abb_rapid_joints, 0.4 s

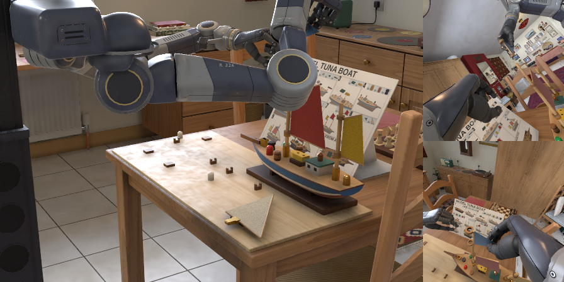R joints 24 92 -41 72 66 -89 46, 614 -88 433, 2 47 -88, 100 2 4, 0, tips 15 38 124, 24 53 126, 7 53 126, -10 42 58, -22 42 52. L joints 34 70 -55 53 131 -59 -73, 672 109 309, 32 -69 -64, -28 58 -76, 10, tips 15 -29 125, 15 -65 125, 7 -43 74, -9 -41 66, -21 -39 59. Torso joints 523. Base. Camera -359 -1230 651, 50 81 -32, 85 -52 -1
T_ROB_R: MoveAbsJ [24.5,91.5,-41.5,71.7,66.0,-89.3,45.7], vmax, fine, tool0;
T_ROB_R: g_MoveTo 0.2;
T_ROB_R: Set_thumb [15.4,37.6,124.3];
T_ROB_R: Set_index [23.6,52.8,125.7];
T_ROB_R: Set_middle [6.5,52.9,125.5];
T_ROB_R: Set_ring [-10.3,41.6,57.8];
T_ROB_R: Set_little [-21.7,41.6,52.4];
T_ROB_L: MoveAbsJ [34.4,70.0,-55.5,53.1,130.9,-58.7,-73.0], vmax, fine, tool0;
T_ROB_L: g_MoveTo 10.3;
T_ROB_L: Set_thumb [14.7,-28.8,124.6];
T_ROB_L: Set_index [15.2,-64.8,125.5];
T_ROB_L: Set_middle [6.6,-43.3,73.6];
T_ROB_L: Set_ring [-9.5,-40.5,65.6];
T_ROB_L: Set_little [-20.9,-39.0,59.5];
Set_torso [522.8];
Set_base [0.0,0.0,0.0];

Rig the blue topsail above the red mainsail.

T_ROB_R: MoveAbsJ [25.0,90.9,-43.4,72.2,65.4,-88.7,47.0], vmax, fine, tool0;
T_ROB_R: Set_thumb [16.4,44.3,122.5];
T_ROB_R: Set_index [22.6,48.6,124.3];
T_ROB_R: Set_middle [6.2,49.6,124.1];
T_ROB_R: Set_ring [-10.5,41.7,57.7];
T_ROB_R: Set_little [-21.1,40.8,53.0];
T_ROB_L: MoveAbsJ [34.4,70.0,-55.4,53.0,130.9,-58.8,-73.1], vmax, fine, tool0;
T_ROB_L: g_MoveTo 10.6;
T_ROB_L: Set_thumb [14.8,-28.0,124.7];
T_ROB_L: Set_index [15.3,-65.0,125.6];
T_ROB_L: Set_middle [6.5,-43.4,73.2];
T_ROB_L: Set_ring [-9.5,-40.6,65.6];
T_ROB_L: Set_little [-20.7,-38.9,59.5];
